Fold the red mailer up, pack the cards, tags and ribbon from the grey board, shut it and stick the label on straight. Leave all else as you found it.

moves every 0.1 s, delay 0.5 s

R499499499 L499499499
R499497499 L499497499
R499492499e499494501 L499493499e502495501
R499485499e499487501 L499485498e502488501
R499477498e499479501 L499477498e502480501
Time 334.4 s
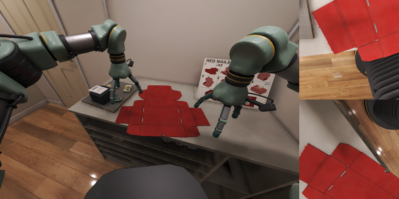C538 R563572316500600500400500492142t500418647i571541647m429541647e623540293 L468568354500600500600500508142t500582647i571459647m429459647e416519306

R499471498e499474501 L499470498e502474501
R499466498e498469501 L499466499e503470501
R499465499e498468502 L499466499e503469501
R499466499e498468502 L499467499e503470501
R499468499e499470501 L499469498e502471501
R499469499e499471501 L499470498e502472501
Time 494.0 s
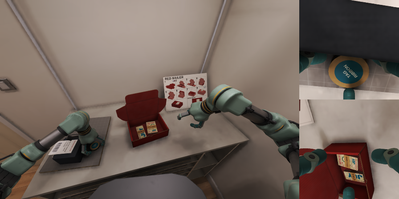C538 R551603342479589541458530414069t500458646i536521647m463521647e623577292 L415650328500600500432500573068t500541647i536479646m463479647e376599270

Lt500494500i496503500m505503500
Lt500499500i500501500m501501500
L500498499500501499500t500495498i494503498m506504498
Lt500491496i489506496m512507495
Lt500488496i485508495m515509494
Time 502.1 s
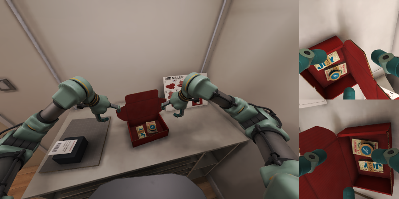C538 R530598356479588542457530415069t500458646i536521647m463521647e602574311 L446597348514588545444470578068t500542647i537479646m464479647e386583292

hold
B500497503
B499487511
B498473523
B497459535
B497449543
B497443548
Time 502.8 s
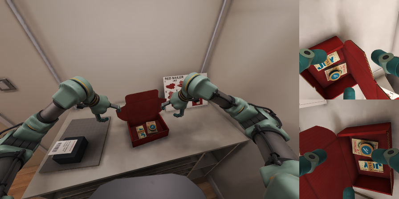C538 R530598356479588542457531415069t500458646i536521647m463521647e603574311 L446597348514588545444470577068t500542647i537479646m464479647e386583292

B497442549
R497499500 B497444548
L496500500500500500500 B498451542
B498461534
R496498499 B498475523
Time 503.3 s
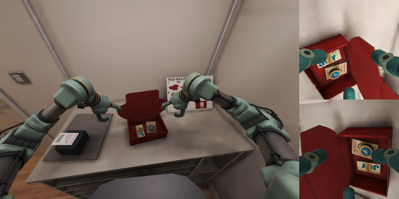C538 R531597356480588542457531415069t500458646i536521647m463521647e603575309 L447597349514588545444470577068t500542647i537479646m464479647e386582295

B499488511
hold
hold
hold
hold
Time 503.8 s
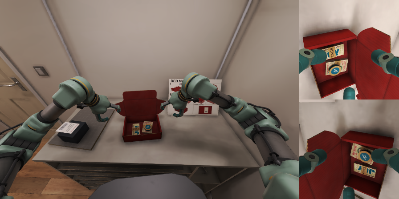C538 R529598356479588542457530415069t500458646i536521647m463521647e600574311 L445597349514588545445470578068t500542647i537479646m464479647e384583292

L504498499
hold
hold
hold
hold
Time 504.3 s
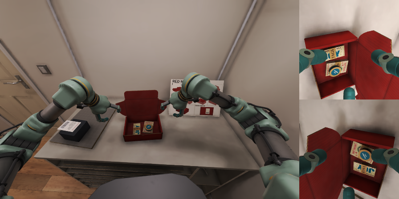C538 R530597356480589542458531415069t500458646i536521647m463521647e603574311 L446598348514588545444470578068t500542647i537479646m464479647e387582292

R492500519i499499500m502499499 L502501520t500499500i498501500m502501500
R486503539t500508499i490494498m511494498 L506503542t500495499i494504499m507504499
R481505557t500503500i497499500m503499500 L510506560t500498500i498501500m502501500e544515527
R480509560t500508499i490494498m510495498 L510509563t500494499i493504499m507504498e548516527
R483517548t500499501i503502501m497502501 L509518550t500500501i501499501m499499501e543520519
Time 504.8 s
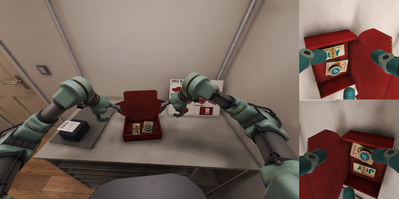C538 R530598356479588542457531415069t500458646i536521647m463521647e602574311 L446597349514588545445470578068t500542647i537479646m464479647e386582292

R487527530t500498501 L508527532m498499500e533525509
R490533515i505503501 L507534516m497498501e525529500
R492534506500503501500 L507534508501498499500t500501500e519529496
R491523500497514507500 L508523502499486493500e515521497
R490510497494528513500 L510510498497472486500e511511500
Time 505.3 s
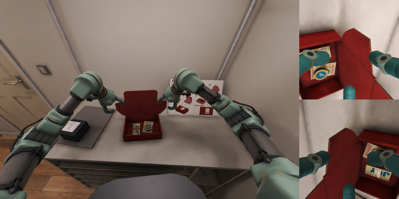C538 R524600372479589541458530415053t500464646i529517646m471517646e593577316 L449600366514589544445470578057t500537646i532482646m469482646e397586298

R489499492493539519500 L512499494496461480500e507505501
R489494488493543522500 L513493490496457477500e504504500
R490491486494544524500 L513491488497456475500e503506498
R489490485493544527500 L513490487497457473500m498501500e502508496
R488489486493542530500 L514489488497458470500m496502500
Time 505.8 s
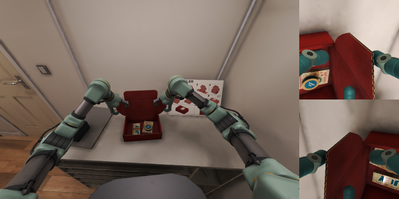C538 R520611378479589541446525420062t500461647i534519646m466519647e585586316 L452612373514588545434475571062t500539647i534480647m466481647e407596299

R486489488492540532500t500502499m495498500e499514494 L516489490497459467500m494502501
R484488489490535535500m494498500 L518488492496464464500t500498500
R481488490489528537500m494498500 L520488493496472462500m494502501
R479490490492511534500 L522490493498490466500m494501500e508526486
R480492490497495526500t500503500m495500501 L521493493501506474500t500497499
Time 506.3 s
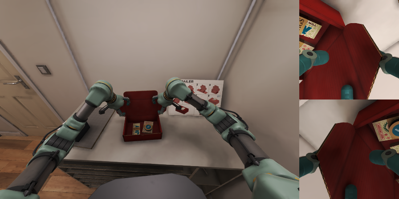C538 R515609374477586546409498458061t500460647i534520646m470521646e585587316 L457609370516586549404502528061t500540647i534480647m470479646e407598299

R495496494502490510500t500504500 L505496495503510490500
R513500500506491494500t500502500i499499500m500501500 L488500498504509506500t500496499m498499500
R523504505510488481500t500505499i494496499m508497499 L476504501507512520500m501499500
R524505506514481474500t500501500i501500500m502501500e506488504 L475505502510519528500m503499500
R521497505514477474500t500501500i501501500m501501500e503486506 L478497501510523527500
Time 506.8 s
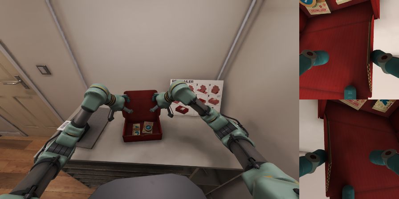C538 R507605370453575546414450494063t500459646i534520646m465518646e586596311 L465605367539575553414550493064t500541647i534480647m464482647e408606294

R517486503512479478500 L482486500509521523500
R515469500508486486500 L486469498506514515500t500501500
R511459497 L489459496m501500500e490468514
R507464496502497497500 L493464495e494474512
L497477496500501501500
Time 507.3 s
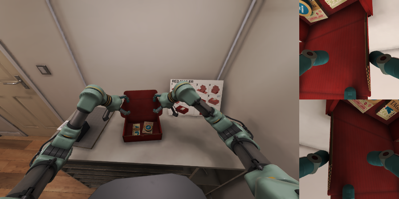C538 R513606371457577546410466474058t500461646i532518646m468518647e589595310 L460607367535577553407534512062t500538646i534480647m464481647e405605293

hold
hold
hold
hold
hold
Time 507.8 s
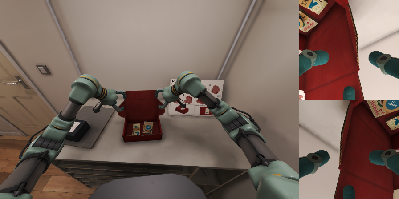C538 R518595372462580547411483457061t500461647i533519646m466519647e592585313 L455595367530579553406517529062t500538646i534480647m466480647e400595297

hold
R501498499 L501499499
L502499499
hold
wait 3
R498477499502487493500t500505500i496498500m505498500 L494498501502506498500t500509501i507496500m493496500
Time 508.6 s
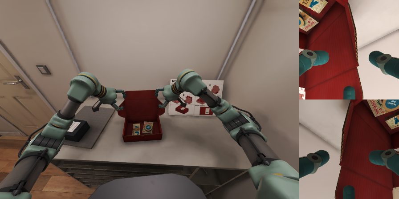C538 R518594372462580547411484457061t500461647i533519646m466519647e592583314 L455594367530580552406517529062t500538646i534480647m466480647e400593297

R495456501503474487500 L489497504504512496500t500518501i515492500m486492500
R491441503505463481500t500505500i496498500m505498500 L484497506505517494500t500517500i515492500m486492500
R485443504505459479500t500505500i496498500m504497500 L482497507505519493500
R477457507506458478500t500505500i496498500m504497500e457457523 L481497507506519493500
R469473510506457479500t500505500i496498500m504497500 L482497507506520493500
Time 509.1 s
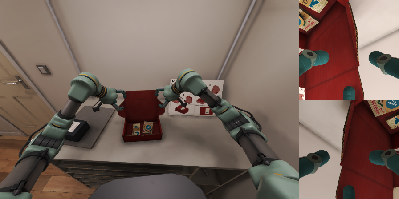C538 R518594372462580547411484457061t500461647i533519646m466519647e592583314 L455594367530580552406517529062t500538646i534480647m466480647e400593297

R462489513506457479500t500505500i496498500m504497500 L483497507506520494500
R458499514506458479500t500505500i497498500m504498500 L484498507506520494500
R458506514506460479500t500505500i497498500m505498500 L484497507506519494500e506499505
R461512512506463481500t500505500i497498500m505498500 L484497507506519493500
R472518508505473486500t500505500i497498500m504497500 L484497507506520493500
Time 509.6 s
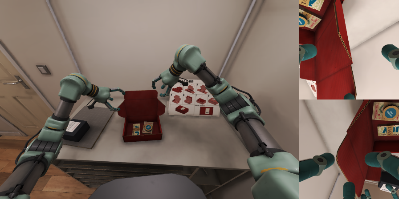C538 R513576374464587534442507419046t500470647i527516646m473515647e585565321 L450594370548573548417522551096t500557646i549472647m452472647e398597294

R485524503t500505500i497498500m504497500 L484497508506520494500
R496527500t500505500i496498500m504497500 L485497508506520494500
R501526498t500505500i496498500m505498500 L486496508506519494500
R502519498t500505500i496498500m505498500 L486497508506519494500
R501510499502500501500t500505500i496498500m505497500 L486499508506519494500
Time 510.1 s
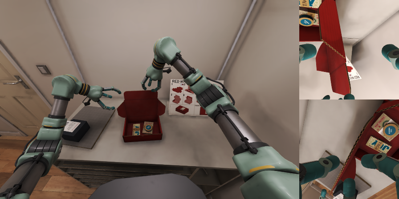C538 R498577379474594522497522403033t500477647i523514646m479512647e562558327 L444593372566565538436523573097t500557646i549472647m451472647e399597294

R500503499503500500500t500505500i496498500m505497500 L490504507506518494500
R501499499504500500500t500505500i496497500m505497500 L496510506505516494500
Rt500505500i496497500m505497500 L505516503503511496500
R502499498503500501500t500505500i496497500m501499499 L511519501502506498500
R502499498503500501500t500500499i496497500m500499499 L512515499
